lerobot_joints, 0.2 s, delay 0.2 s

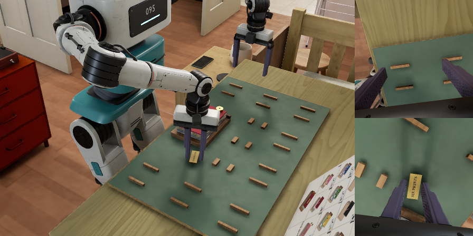R joints 102 34 -121 109 -88 64 -39, 418 -152 36, 0 0 -100, -94 -35 0, 32. L joints 92 76 -96 120 -92 86 -46, 375 343 106, 0 0 -100, 100 -1 0, 117. Torso joints 378. Base. Camera 863 -970 844, -43 69 -58, 84 54 1
{"right_j1.pos": 101.5, "right_j2.pos": 34.2, "right_j3.pos": -121.1, "right_j4.pos": 108.5, "right_j5.pos": -88.1, "right_j6.pos": 63.8, "right_j7.pos": -39.2, "right_grip.pos": 25, "left_j1.pos": 92.2, "left_j2.pos": 75.5, "left_j3.pos": -96.2, "left_j4.pos": 119.8, "left_j5.pos": -91.6, "left_j6.pos": 86.5, "left_j7.pos": -46.5, "left_grip.pos": 91, "t1.pos": 378.4, "forward.pos": 0.0, "left.pos": 0.0, "turn_left.pos": 0.0}

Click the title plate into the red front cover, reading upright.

{"right_j1.pos": 101.5, "right_j2.pos": 34.2, "right_j3.pos": -121.1, "right_j4.pos": 108.5, "right_j5.pos": -88.1, "right_j6.pos": 63.8, "right_j7.pos": -39.2, "right_grip.pos": 10, "left_j1.pos": 92.2, "left_j2.pos": 75.5, "left_j3.pos": -96.2, "left_j4.pos": 119.8, "left_j5.pos": -91.5, "left_j6.pos": 86.5, "left_j7.pos": -46.5, "left_grip.pos": 91, "t1.pos": 378.4, "forward.pos": 0.1, "left.pos": 0.0, "turn_left.pos": 0.0}
